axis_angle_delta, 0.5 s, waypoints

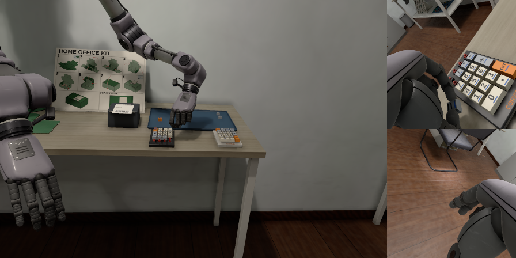R 611 -158 93, 0 0 -100, 100 0 0, 96, tips 15 -12 123, 26 105 124, 5 106 125, -16 106 122, -40 102 103. L 392 403 49, 0 0 -100, -40 92 0, 4, tips 15 -31 108, 22 -57 110, 5 -43 70, -11 -40 63, -27 -38 57. Base. Camera 1139 -298 460, -64 67 -38, 70 71 6

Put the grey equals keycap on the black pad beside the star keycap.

right position: 0.0 0.0 0.0; rotation: 0.97 0.16 0.16 0.1
left position: 0.3 -7.4 -0.1; rotation: 0.00 0.02 -1.00 40.1; gripper: 0.0; thumb: 0.0 -0.2 -0.1; index: 0.0 0.3 -0.1; middle: 0.0 0.0 0.1; ring: 0.0 0.0 0.0; little: 0.0 0.0 0.0
base: 0.0 0.0 0.0
